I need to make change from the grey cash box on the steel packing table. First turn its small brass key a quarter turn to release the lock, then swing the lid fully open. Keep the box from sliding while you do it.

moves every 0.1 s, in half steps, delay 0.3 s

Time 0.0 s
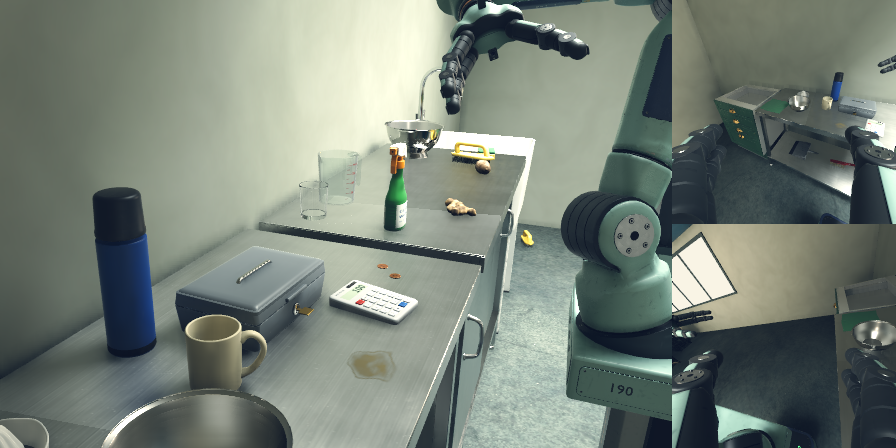C519 R561515467509541409408538508152t500408677i515590678m485590678e641485507 L656519376408536486485499599152t500592677i515409678m485409678e789506440

hold
R488512511497500495500t500504500i500497500m500497500
R471532532491502488500t500507500i500493500m500493500
R452552547487502483500t500510500i500490500m500490500
R440566555487502481500t500510500i500490500m500490500
R436572549489502482500t500509499i500490499m500490499
R435576544492502484500t500507499i500490499m500490499e390500520
R437574537495502487500t500506500i500490500m500490500e390500507
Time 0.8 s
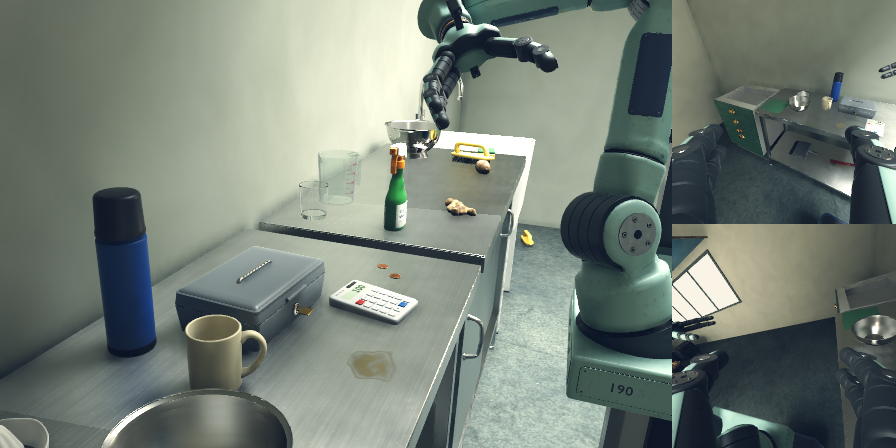C519 R554522474512534407412547506141t500417677i515581679m485581679e633484512 L656519376408536486485499599152t500592677i515409678m485409678e789506440

R439572528499504490500t500506500i500490500m500490500
R445568520502506491500t500507500i500489500m500489500
R456558513504506493500t500508500i500489500m500489500
R463546509505506497500t500508500i500489500m500489500
R467542507505508497500t500508500i500489500m500489500
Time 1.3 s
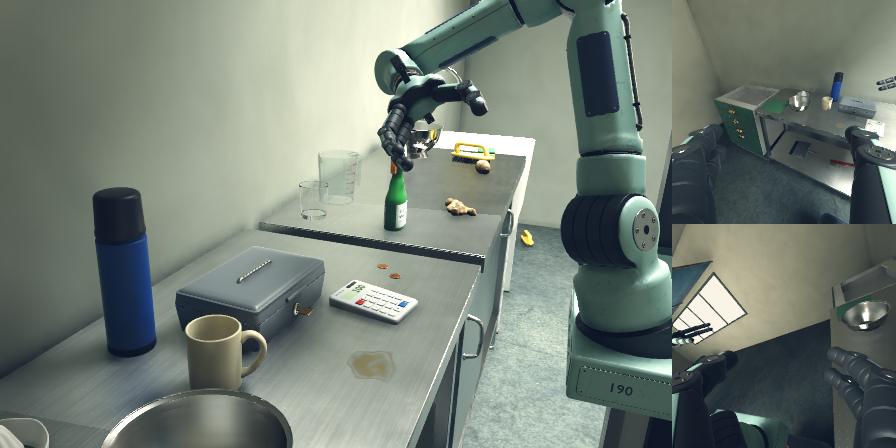C519 R538542484514526404419558504113t500429677i515565678m485565678e604484518 L656519376408536486485499599152t500592677i515409678m485409678e789506440

R469542506503508497500t500508500i500488500m500488500
R468544504505510497500t500509500i500488500m500488500
R465544501507512496500t500509500i500489500m500489500
R465544499509512496500t500509500i500495500m500495500e474508496
R464548497509514494500t500509500i500496500m500496500e487510516
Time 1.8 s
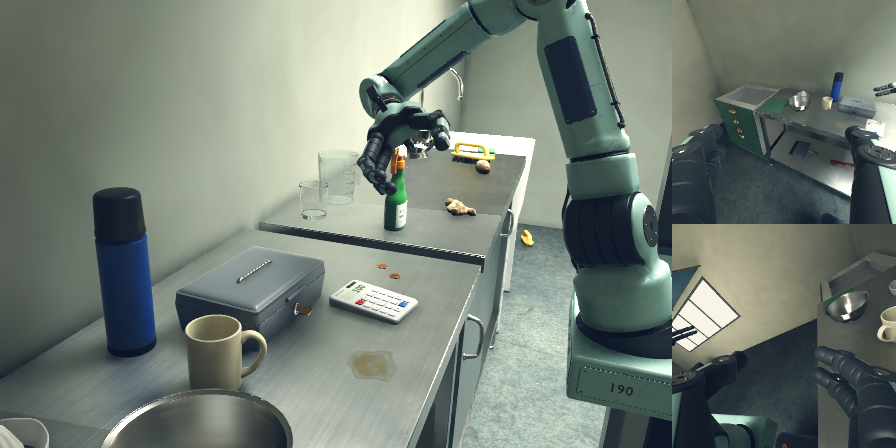C519 R529554486510528404422562510084t500441677i515548678m485548678e587486514 L656519376408536486485499599152t500592677i515409678m485409678e789506440

R456560497513524493500t500510500e487508507
R450570492516530490500t500502500e479502483
R453566487518534489500t500508499i500492499m500492499
R459558484518536489500t500502500i500499500m500499500
R465550484515536488500t500502500i500499500m500499500
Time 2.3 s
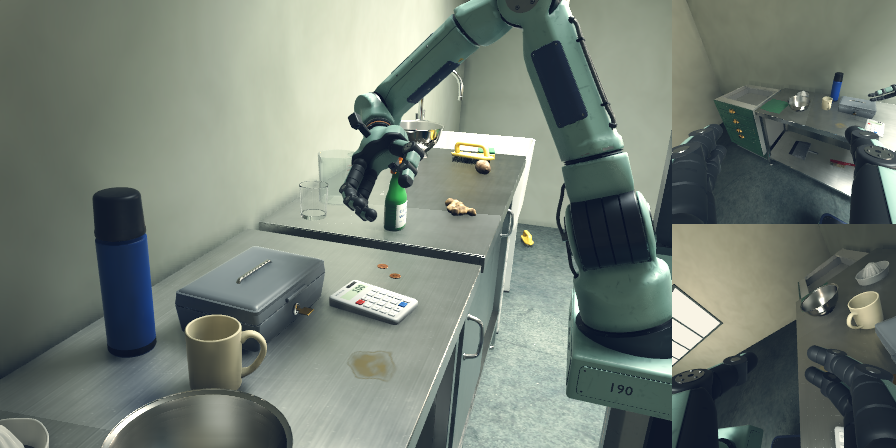C519 R518568486497535406429565526061t500456677i515539678m485539678e580488515 L656519376408536486485499599152t500592677i515409678m485409678e789506440

R469544485515534488500t500501500i500503500m500503500
R472540487515534488500
R476536486517534487500i500502500m500502500
R478532485515534488500e464508367
R480528485515534488500e469516370
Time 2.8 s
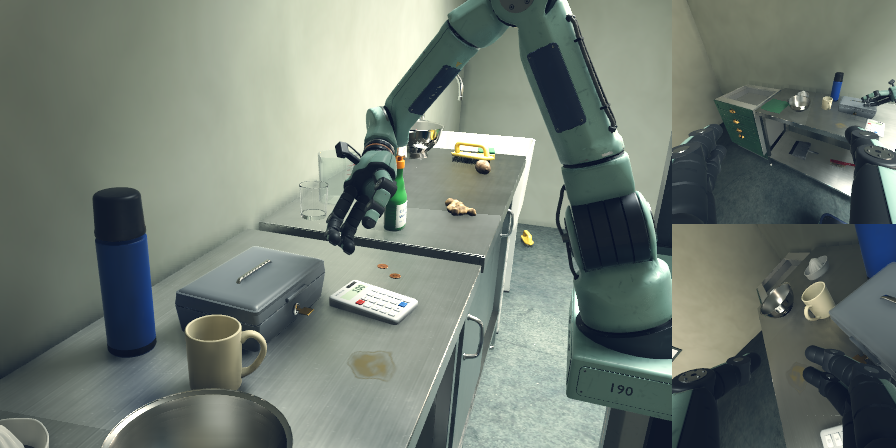C519 R508582482475549416449567554056t500459676i515537678m485537678e574487502 L656519376408536486485499599152t500592677i515409678m485409678e789506440

R482526486514534488500
R484524486515534488500
R486520485515534488500
R486516487514532490500
R489516488514532490500e506544387
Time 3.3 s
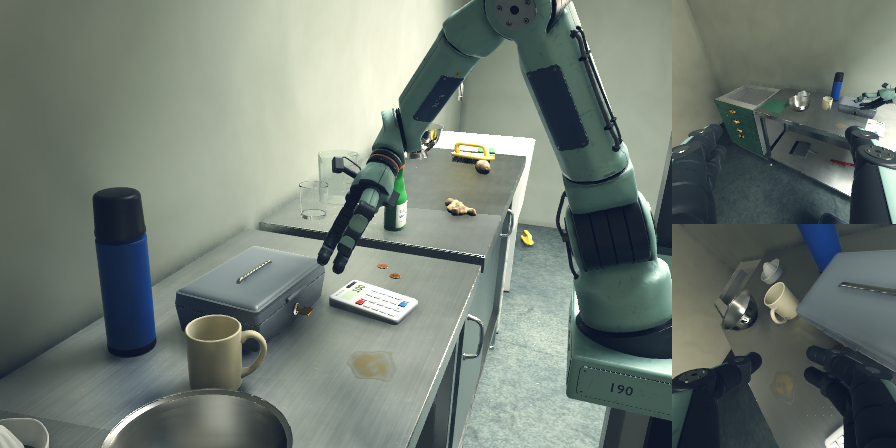C519 R501590479459563434477563574056t500460676i515538678m485538678e565489469 L656519376408536486485499599152t500592677i515409678m485409678e789506440

R487516489515532488500e518542394
R488514486515532488500e528544398
R489512488516532490500e531546403
R491512490518532489500e534550407
R491510490518532489500e534556409
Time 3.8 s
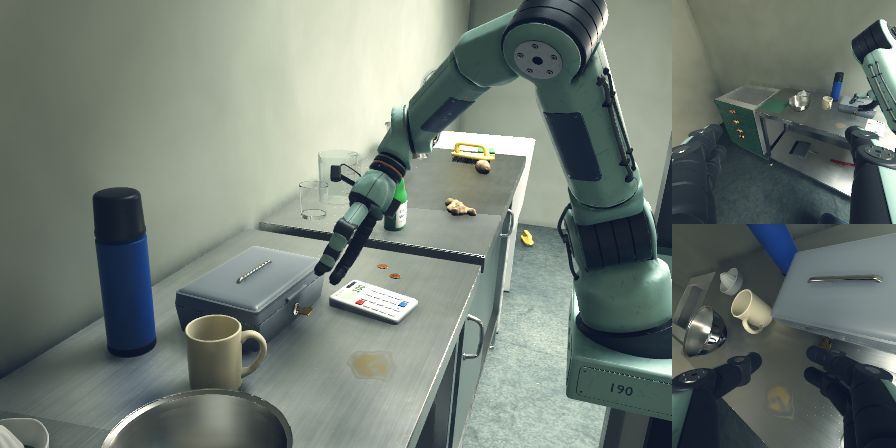C519 R498595477450576458507552585056t500460676i515538678m485538678e564501437 L656519376408536486485499599152t500592677i515409678m485409678e789506440

R491508490518532489500e530572408
R492508492518532489500
R492508492518532489500
R492506492520532491500
R492506494520532491500
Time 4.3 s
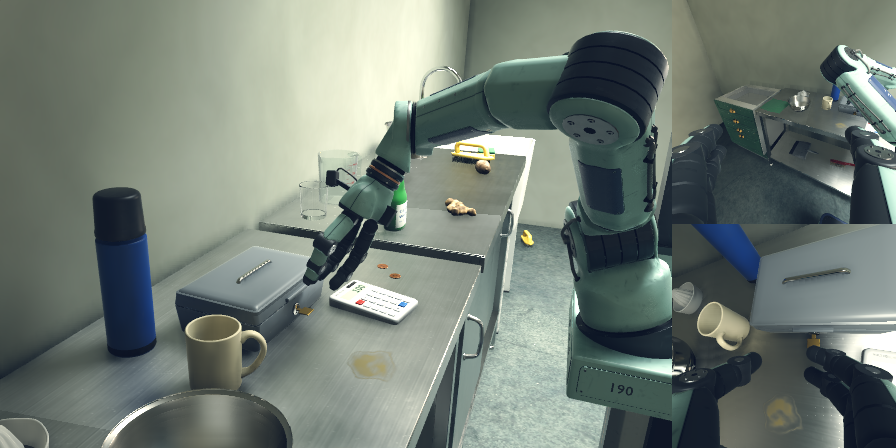C519 R495598475450585485537537585056t500460676i515538678m485538678e572515412 L656519376408536486485499599152t500592677i515409678m485409678e789506440

R492506494520530491500
R492506494520530489500
R494504493520530489500
R495502495522530490500
R493502498522528490500
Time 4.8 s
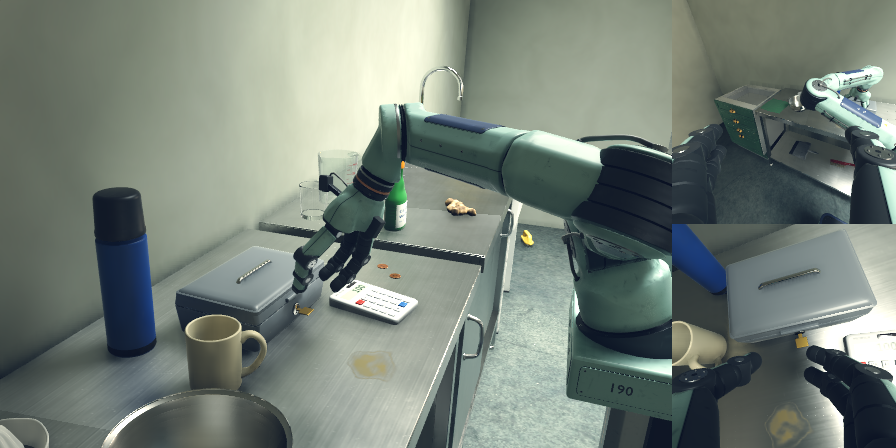C519 R493600474458590514563517576056t500460676i515538678m485538678e576540394 L656519376408536486485499599152t500592677i515409678m485409678e789506440

R493502496520526491500
R495502497518522491500
R497502497516520492500
R496502499515518492500
R498502499509510496500
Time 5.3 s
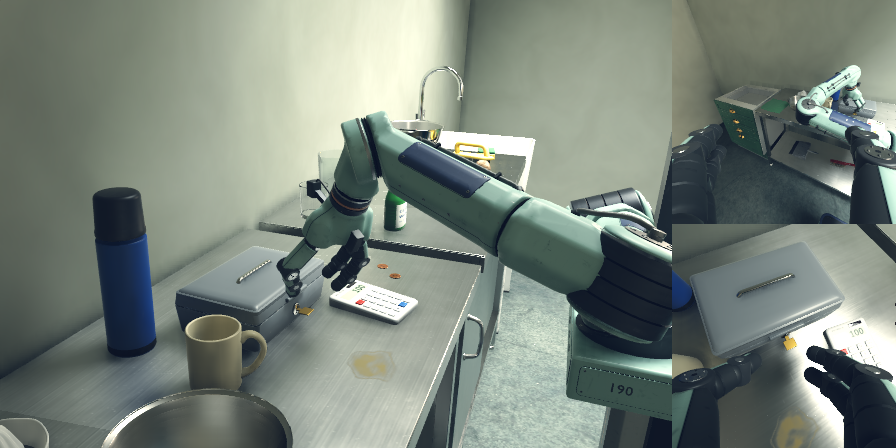C519 R492600473473588540581498559056t500460676i515538678m485538678e575560388 L656519376408536486485499599152t500592677i515409678m485409678e789506440

R500500500504504499500
hold
hold
R498502499
R496512493509500496500t500503500i500497500m500497500
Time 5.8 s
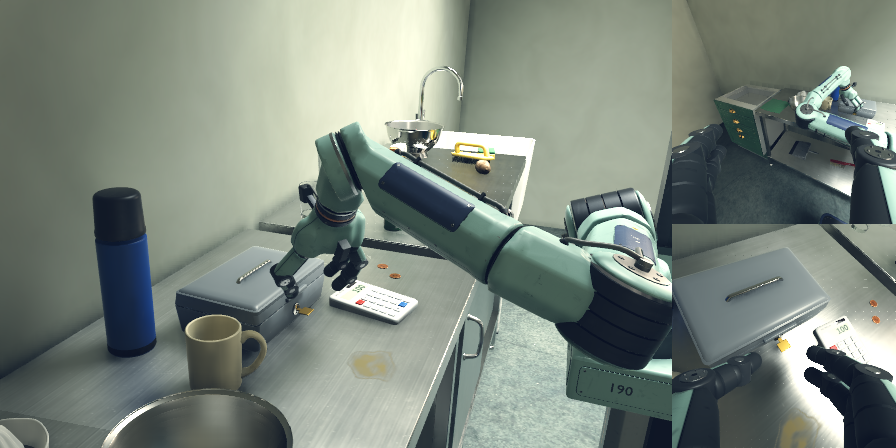C519 R492600473482584550586489549056t500460676i515538678m485538678e573568388 L656519376408536486485499599152t500592677i515409678m485409678e789506440

R495522489522498490500t500505500i500495500m500495500
R491532490530498486500
R490536494531498486500t500505500i500495500m500496500e500578500
R492542502531500486500t500504500i500496500m500496500
R494546510531500486500t500504500i500496500m500496500e503566503
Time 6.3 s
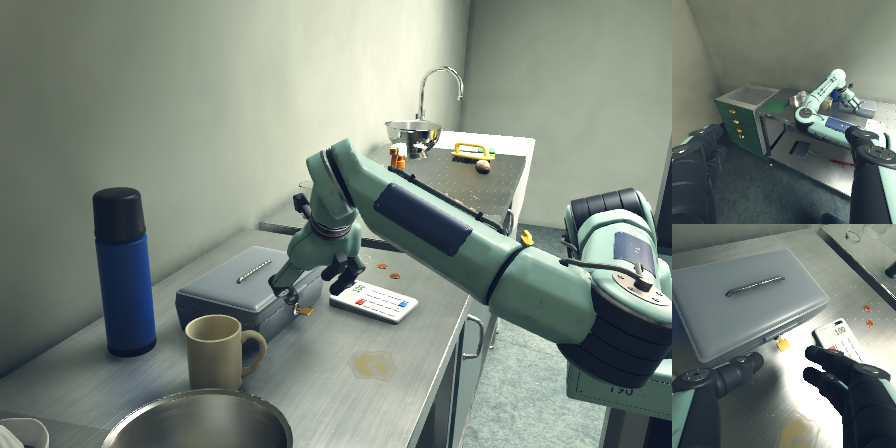C519 R491603472485580559585480548050t500463676i515535678m485535678e574573387 L656519376408536486485499599152t500592677i515409678m485409678e789506440

R496544516531498486500t500504500i500496500m500496500e507548502
R498542523530498488500t500504500i500496500m500496500e503544505
R497540530522500490500t500504500i500496500m500496500e498534507
R496538534515500494500t500504500i500496500m500496500e494530508
R498528532508500498500t500504500i500496500m500496500
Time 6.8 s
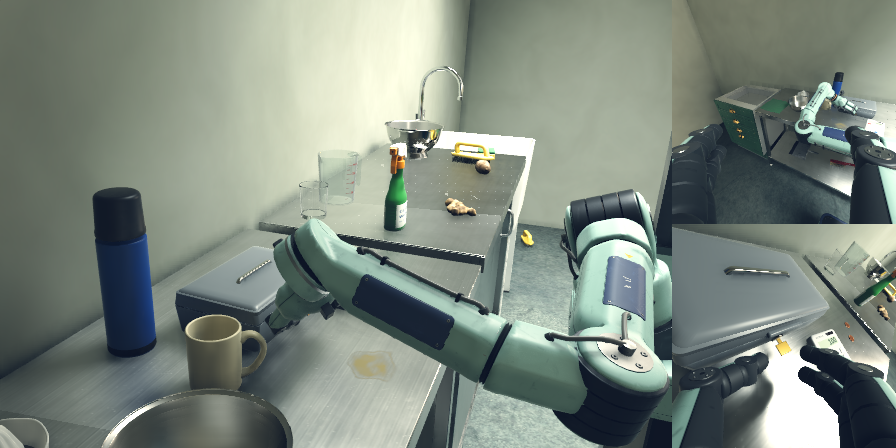C519 R490614474494561579581456540037t500469676i515529678m485529678e574590388 L656519376408536486485499599152t500592677i515409678m485409678e789506440

R500518525t500504500i500496500m500496500
R500512515t500503501i500496500m500496500
R500508506t500502501i500496500m500496500
R500506502500500498500t500501501i500496500m500496500
Rt500502501i500496500m500496500
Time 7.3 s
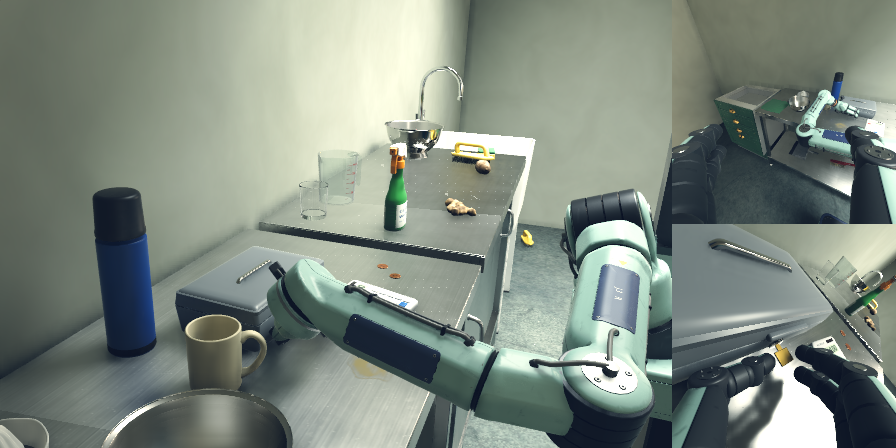C519 R489621482496553585579449535022t500479675i515523678m485523678e573598390 L656519376408536486485499599152t500592677i515409678m485409678e789506440

Ri500496500m500496500
Rt500502501i500496500m500496500
Rt500502501i500501500m500496500
Rt500502501i500501500m500496500
R500500500t500503501m500496500
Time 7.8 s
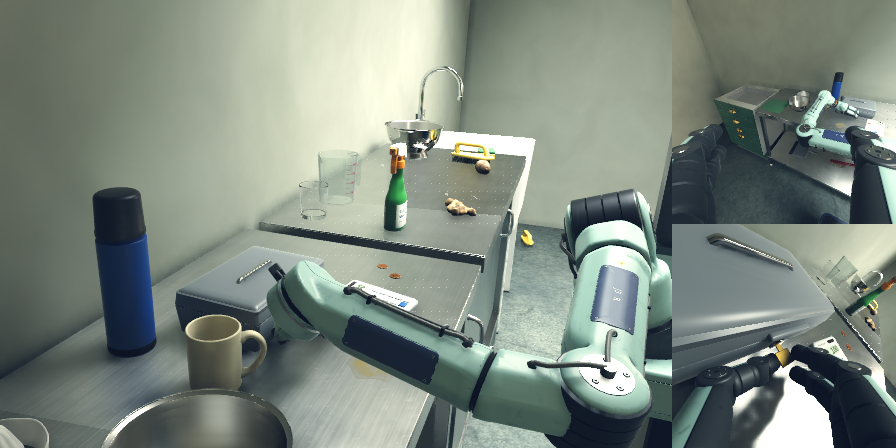C519 R489621482497553585579449535011t500484675i515518678m485518678e573598390 L656519376408536486485499599152t500592677i515409678m485409678e789506440

Rt500504500m500496500
Rt500504500m500496500
R500500500498500500500t500504500m500496500
R500498500491500504500m500496500
R500496500482500509500t500502499i500497499m500499499
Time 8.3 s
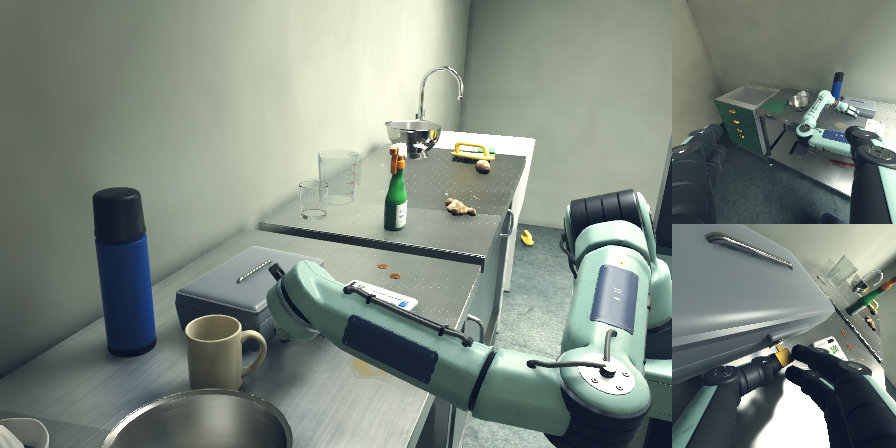C519 R489621482497553585579449535004t500489676i515519678m485512678e573598390 L656519376408536486485499599152t500592677i515409678m485409678e789506440

R502496501472500511500t500508495i500491497m500494497
R502494501467500515500t500511494i500490496m500494496
R500494502463500516500t500512494i500490497m500493497
R500494500463500516500t500514493i500489496m500492496
R500494502465500517500t500515492i500487495m500491496
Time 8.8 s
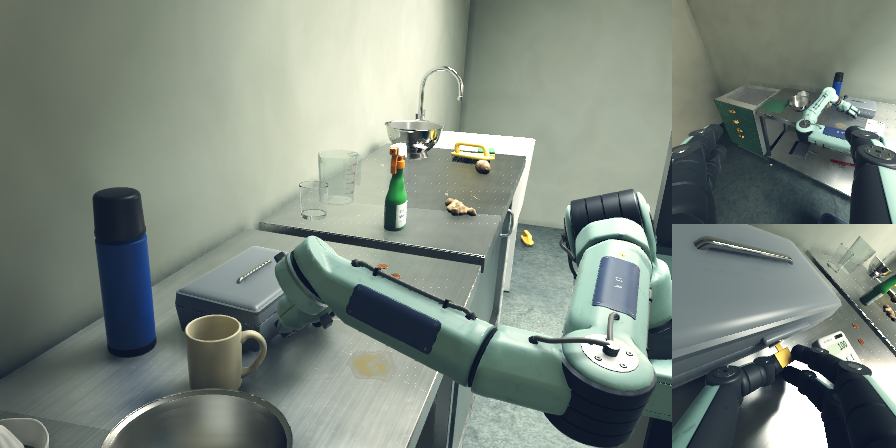C519 R489621482493565576582460542000t500491676i515518677m485508677e572592389 L656519376408536486485499599152t500592677i515409678m485409678e789506440

R502494501465500517500t500516492i500487495m500490496e493438504
R502494501465500515500t500515492m500490496
R503494503463500516500t500516492i500489496m500490496
R503494503463498518500
R503494503465500517500
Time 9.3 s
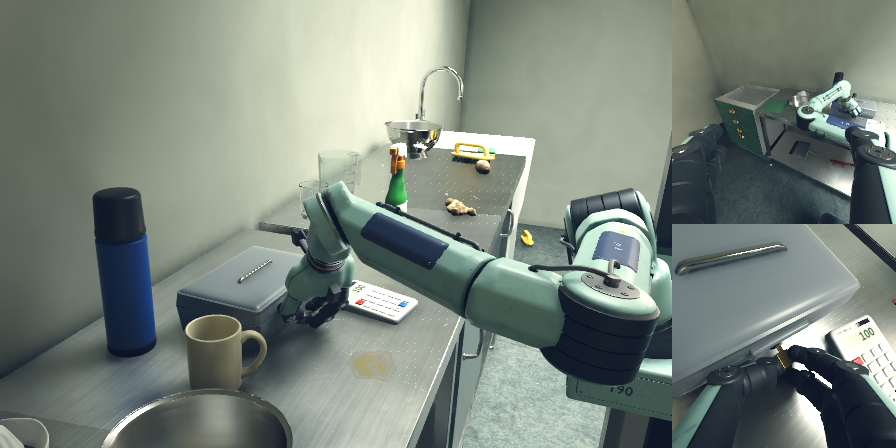C519 R489621482482584552586487550000t500495674i515513676m485505675e570573389 L656519376408536486485499599152t500592677i515409678m485409678e789506440

R503494505465500515500m500489495
R503496505465500515500t500516491i500489496
R503496505465500515500e472426542
R503496505465500515500
R503496505463500516500
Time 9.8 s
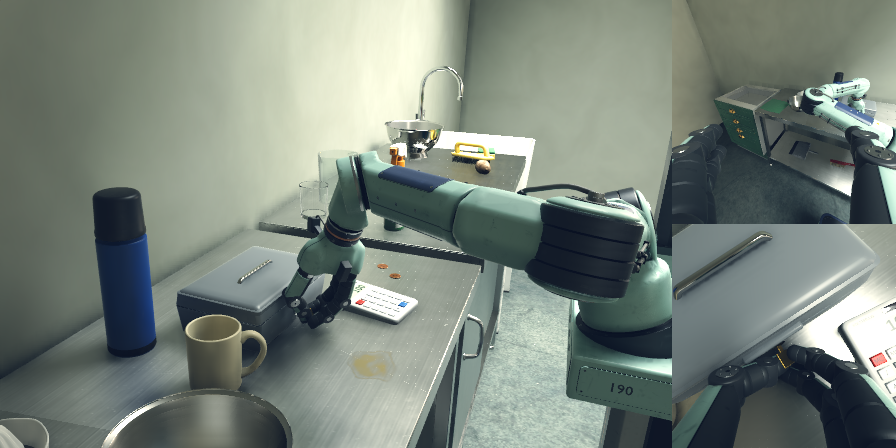C519 R489620482469592523585516550000t500495675i515513676m485505675e565554395 L656519376408536486485499599152t500592677i515409678m485409678e789506440

R504496507463500516500
R504498507463500516500
R503498505465500515500e461434580
R504500507465500515500
R504500507467500515500
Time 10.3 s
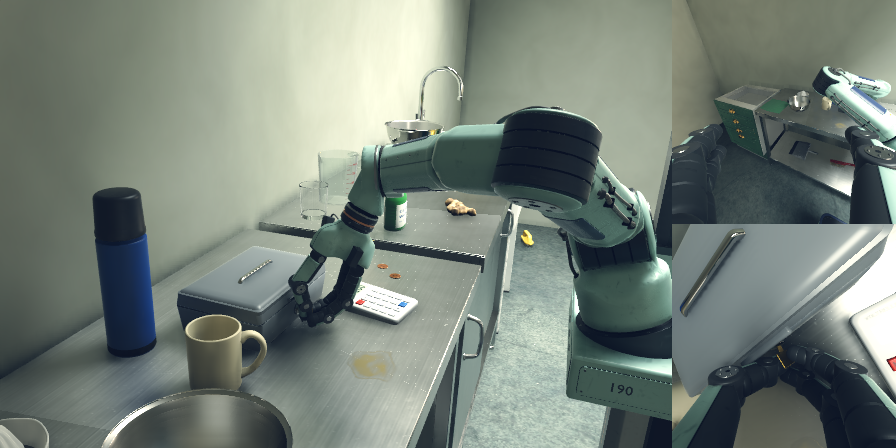C519 R489619483456589493581543540000t500495675i515512676m485505675e557534408 L656519376408536486485499599152t500592677i515409678m485409678e789506440

R503500505470500512500
R503500505476498510500
R501500504485498506500i500490497
hold
Ri500488496
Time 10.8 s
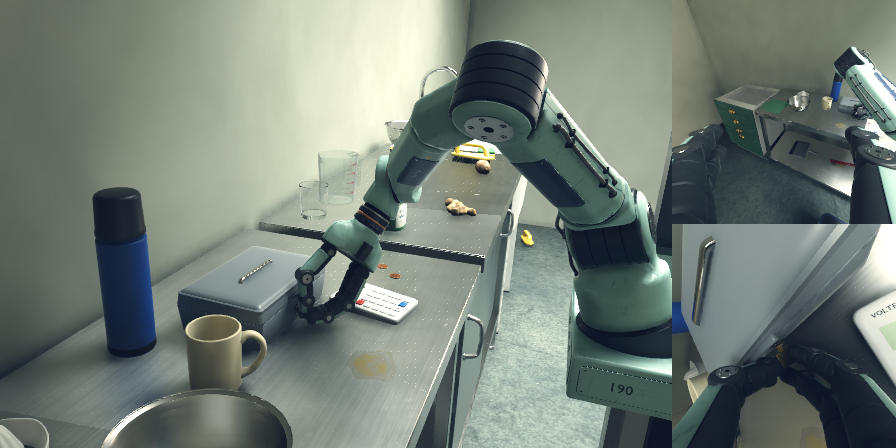C519 R490619483445578469574562525000t500495675i515512676m485504675e548518430 L656519376408536486485499599152t500592677i515409678m485409678e789506440

hold
hold
R500500500500500500500t500515492i500490497m500492497
R500498498502500500500t500503496i500497499m500502499
R500498498503500497500t500487501i500507502m500514502
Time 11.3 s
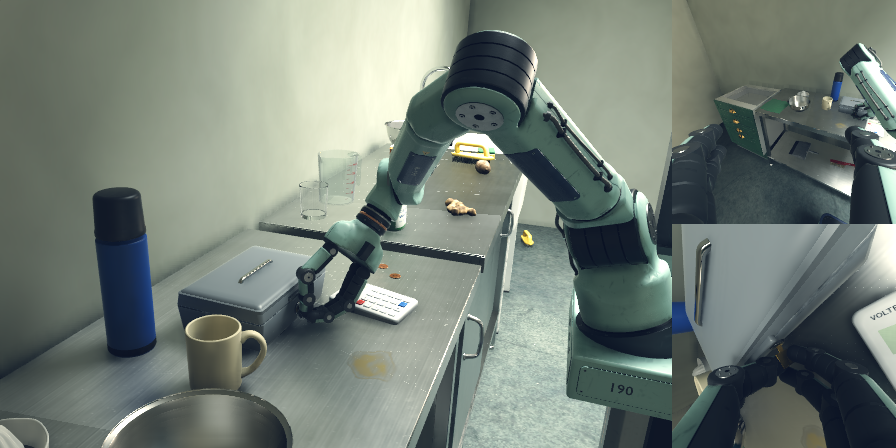C519 R490619484444576466573564523000t500494675i515513675m485504675e546516436 L656519376408536486485499599152t500592677i515409678m485409678e789506440

R500498498503500497500t500485501i500511503m500514502
R501498498504500499500t500481502i500512503m500516503
R500494498504502499500t500484501
R503484497507508494500t500486501i500502500
R511474493508514490500
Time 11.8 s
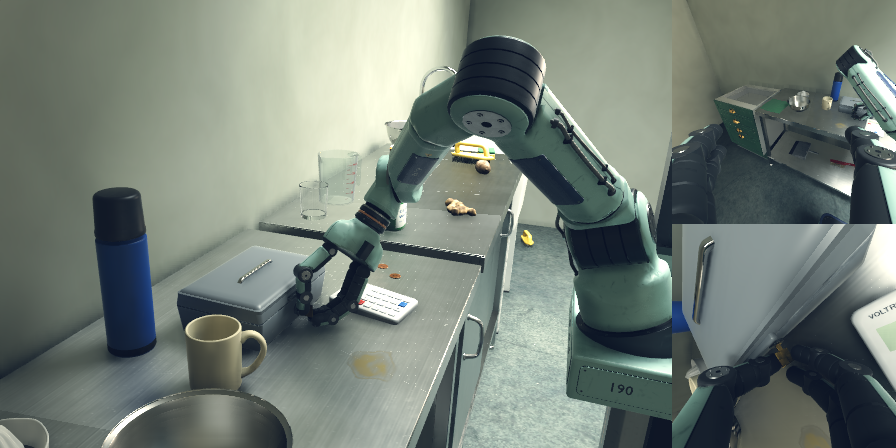C519 R490619483446578470574562526012t500484675i515520678m485516677e548517432 L656519376408536486485499599152t500592677i515409678m485409678e789506440

R516466492508524490500m500501500
R519462493508532490500t500497501e556544413
R516470498506536490500t500503501
R511482501504536493500t500506500
R508492506505534497500t500506500
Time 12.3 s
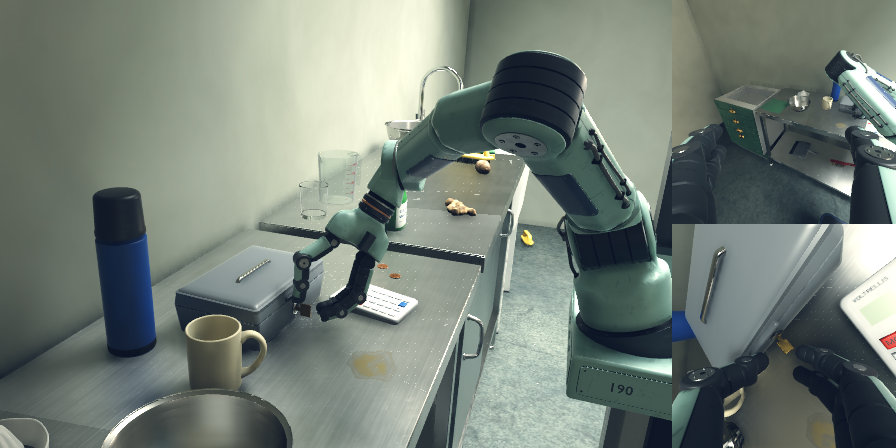C519 R493613482448583482581555519033t500468676i515524678m485523678e555520420 L656519376408536486485499599152t500592677i515409678m485409678e789506440

R508494508504534501500
R511496510503534505500
R509496512502536510500
R506498515503536512500
R502498514506534515500
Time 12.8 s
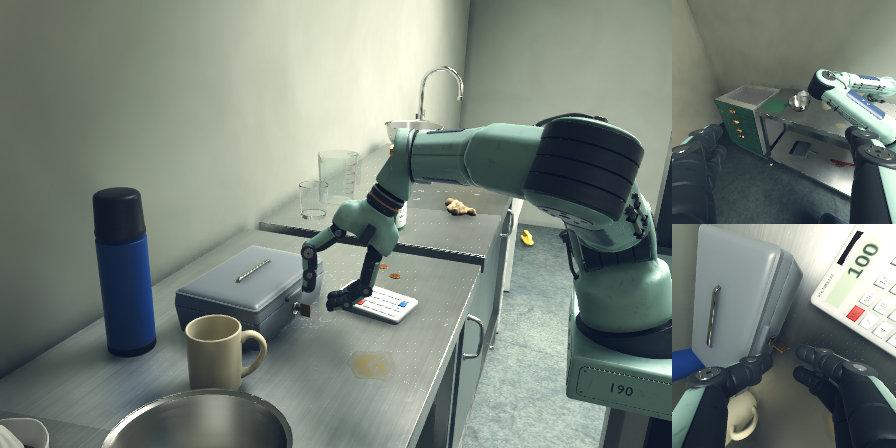C519 R496609484448585502585552494027t500474677i515524678m485523678e565535403 L656519376408536486485499599152t500592677i515409678m485409678e789506440

R500498515505528513500
R495498512505522511500
R495498512505518511500
R495500512505516511500
R495500512504518509500
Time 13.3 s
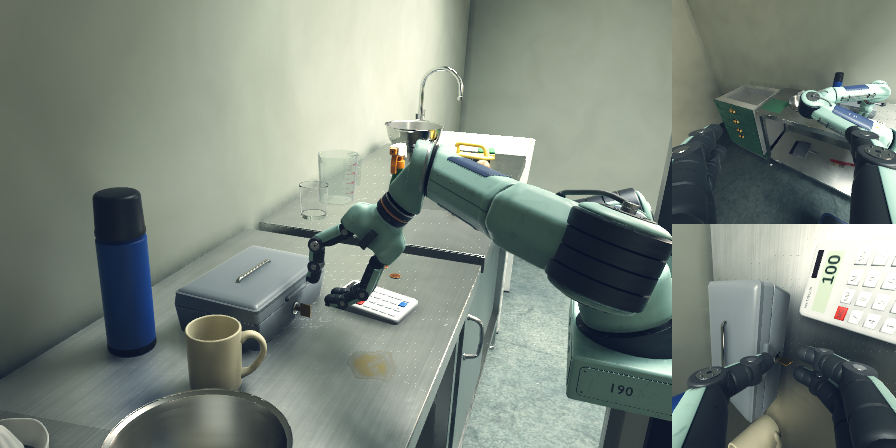C519 R497608488442579521574561472027t500475677i515524678m485523678e570555392 L656519376408536486485499599152t500592677i515409678m485409678e789506440

R493500512506518509500
R491500513506518509500
R493500512506516509500e505562495
R496500507503510505500
hold
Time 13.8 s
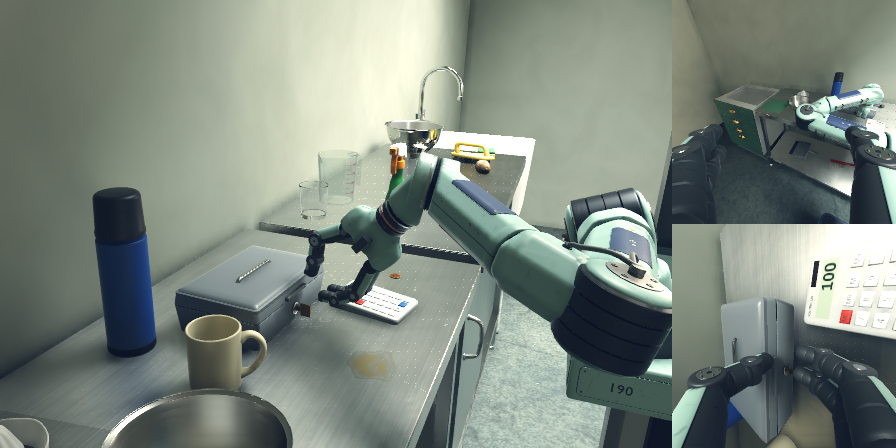C519 R495608491440572534563569465027t500475677i515524678m485523678e573570388 L656519376408536486485499599152t500592677i515409678m485409678e789506440

hold
hold
R489500507t500497500i500503500m500504500
R476498512t500494500i500506500m500507500
R467502517t500491500i500509500m500510500
R467506517t500489500i500511500m500511500
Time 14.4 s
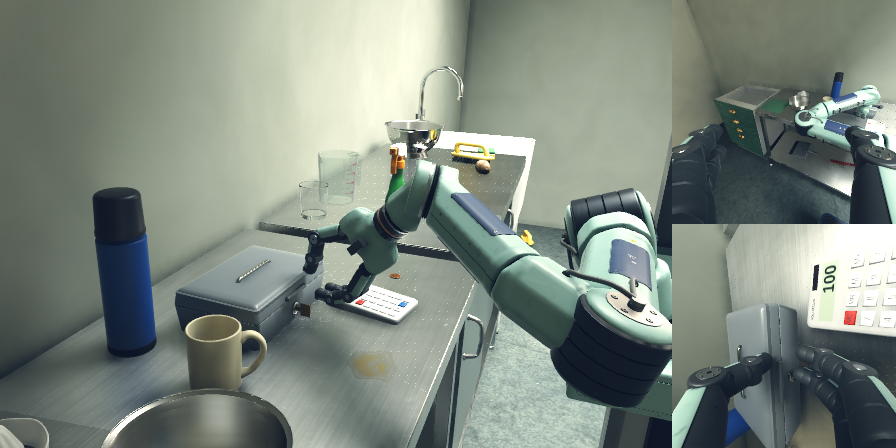C519 R494608493440570539558572462027t500475677i515524678m485523678e574578387 L656519376408536486485499599152t500592677i515409678m485409678e789506440

R470504514t500491500i500509500m500509500
R478500510
R489490505
R496478501
R496466501e495480503
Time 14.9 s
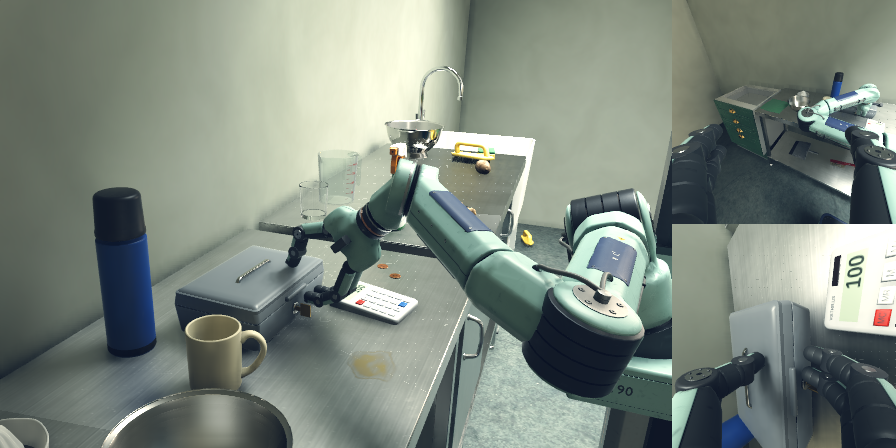C519 R487608497440570539559572462051t500462677i515536678m485536678e566578391 L656519376408536486485499599152t500592677i515409678m485409678e789506440

R493456504
R489444505m500497499
R485434506m500495499
R476426510m500493499
R469422514m500493499
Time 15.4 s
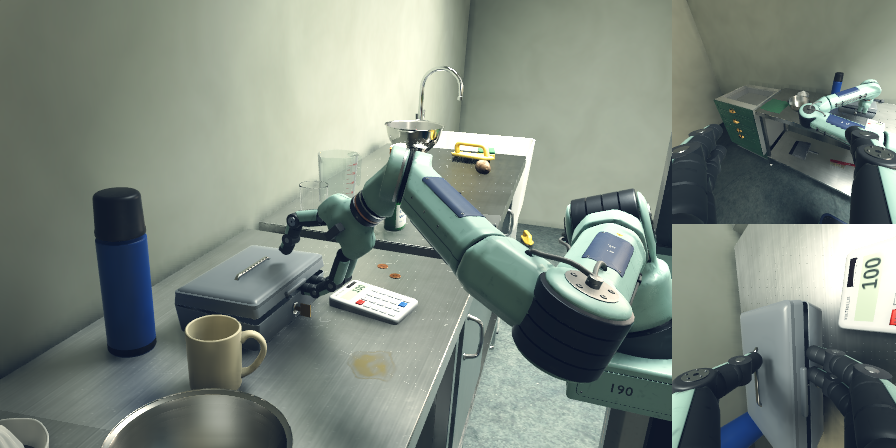C519 R484602498440570539559572462058t500460677i515538678m485543679e564573392 L656519376408536486485499599152t500592677i515409678m485409678e789506440

R459424519m500492499
R452428521
R442436525500496498500m500494499e456452544
R435446529497492495500
R427462531496490493500
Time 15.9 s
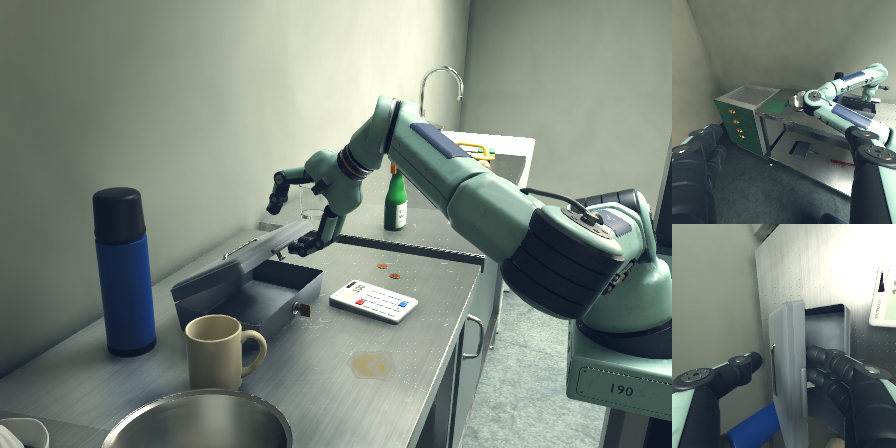C519 R478583501440570539559571462057t500460677i515538678m485540678e559557397 L656519376408536486485499599152t500592677i515409678m485409678e789506440

R422480532496488491500
R423500530498488490500
R427512529498488492500m500499501
R436522525497490495500m500501501e454500553
R444526523497492497500m500502501e458508546
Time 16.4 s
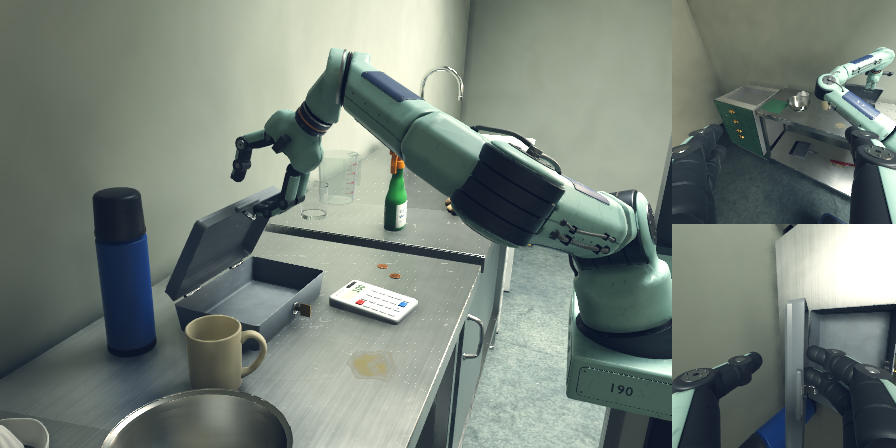C519 R461571508442575533566566465054t500460677i515538678m485536677e547543413 L656519376408536486485499599152t500592677i515409678m485409678e789506440

R450526521500494498500e464514538
R455524518500496500500m500502500
R463520516
R470516514
R476514510500500500500
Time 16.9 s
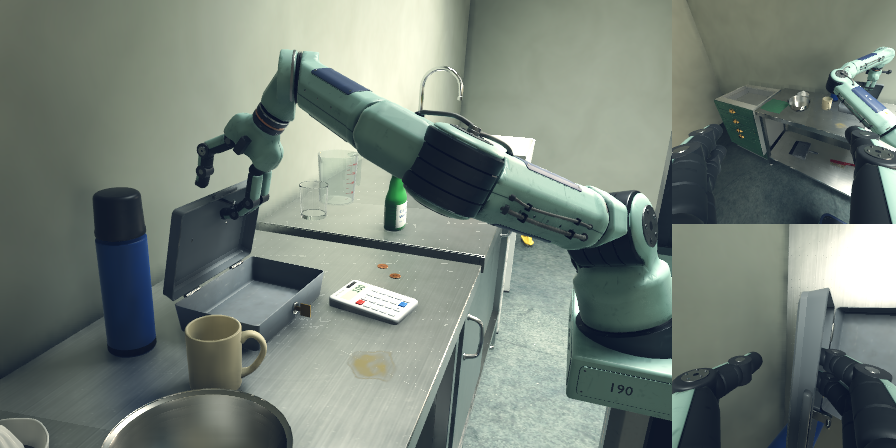C519 R444577515445579527573561469055t500460677i515538678m485537678e535542427 L656519376408536486485499599152t500592677i515409678m485409678e789506440

R481512507
R488506503
hold
hold
hold
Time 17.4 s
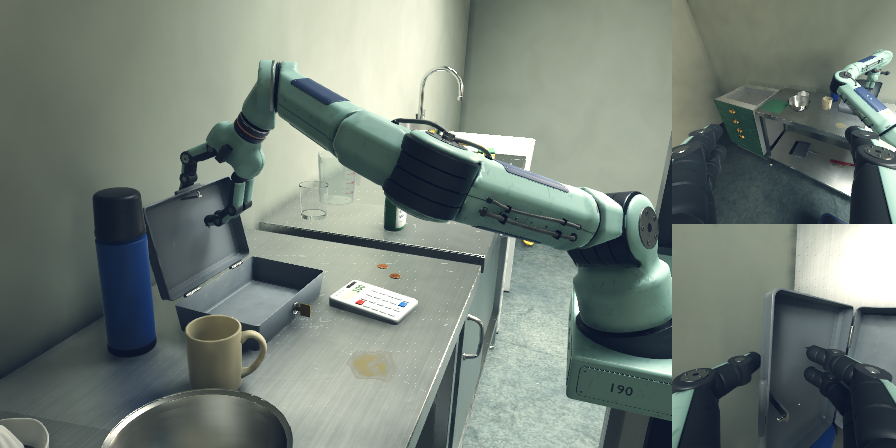C519 R436581518445579526573561469056t500460677i515538678m485538678e530545433 L656519376408536486485499599152t500592677i515409678m485409678e789506440

hold
R514486497t500499500i500501500m500502500
R527468491t500496500i500505500m500505500
R546454486t500493500i500507500m500507500e527470477
R560450485e536466470
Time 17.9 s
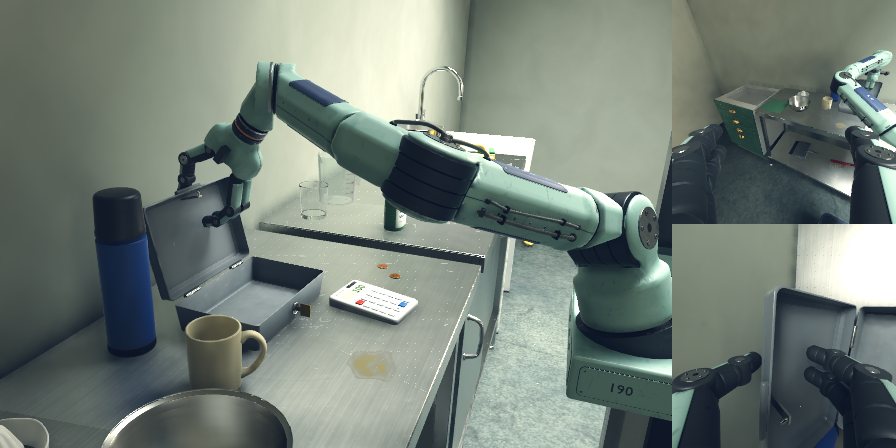C519 R436581518445579527573561469056t500460677i515538678m485538678e529545433 L656519376408536486485499599152t500592677i515409678m485409678e789506440

R572452484500502502500e546464461
R583456485500504502500e551466458
R591464483500506502500e554474453
R593474484501506504500e555484449
R589484483503506503500
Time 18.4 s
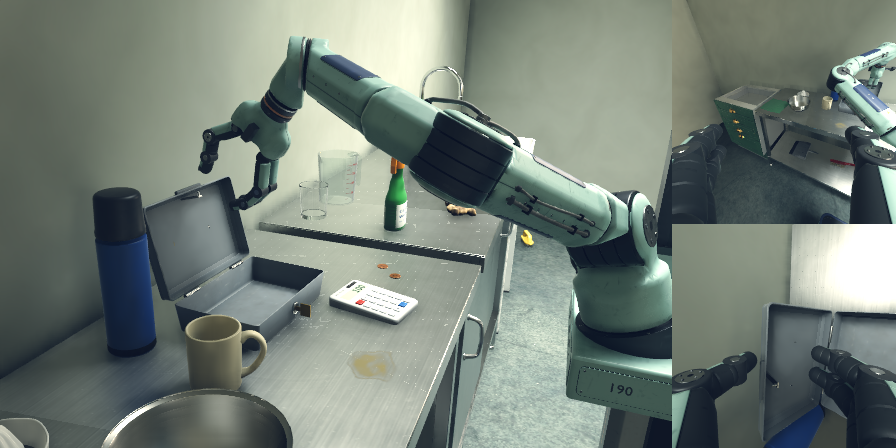C519 R450569515444578527572563469070t500453677i515545678m485545678e537538426 L656519376408536486485499599152t500592677i515409678m485409678e789506440

R583490485503508503500
R571494486501508504500
R561498488501508504500
R549500491501506504500
R539502492501506504500
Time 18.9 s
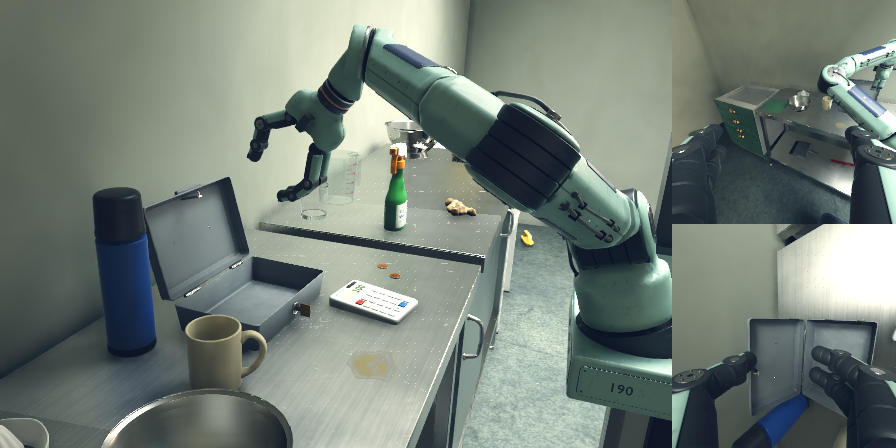C519 R473564510442575532567566466070t500453677i515545678m485545678e552534413 L656519376408536486485499599152t500592677i515409678m485409678e789506440

R521502495
hold
hold
hold
hold
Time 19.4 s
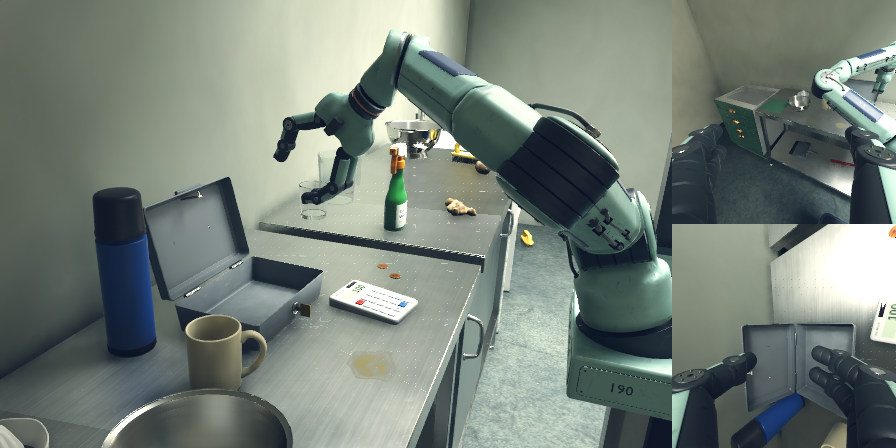C519 R483564508441572535563569464070t500453677i515545678m485545678e559536405 L656519376408536486485499599152t500592677i515409678m485409678e789506440

hold
hold
hold
hold
hold
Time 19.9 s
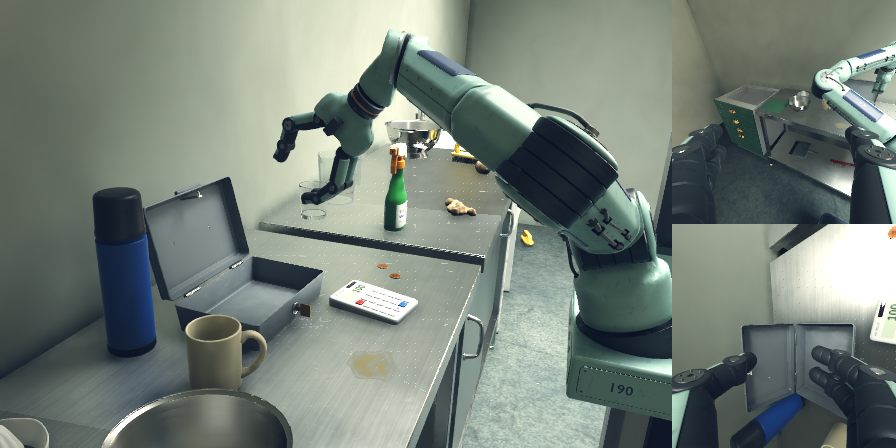C519 R483564508441573535563569463070t500453677i515545678m485545678e559536406 L656519376408536486485499599152t500592677i515409678m485409678e789506440

hold
hold
hold
hold
hold
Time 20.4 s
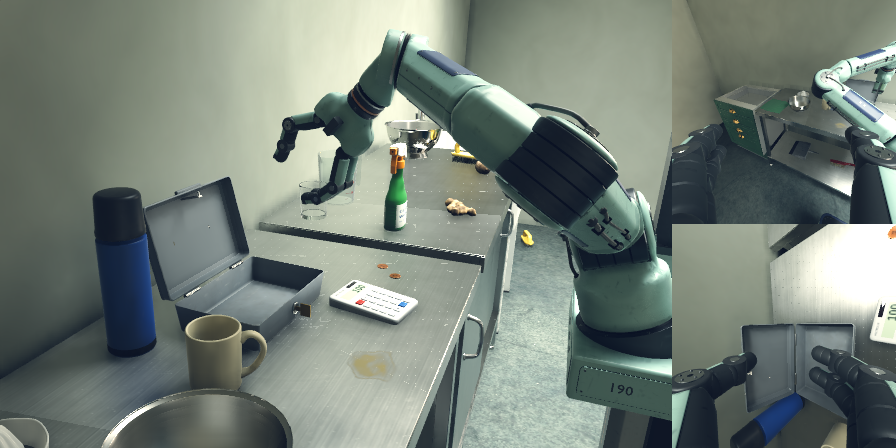C519 R483564508441573535563569463070t500453677i515545678m485545678e559536406 L656519376408536486485499599152t500592677i515409678m485409678e789506440

done
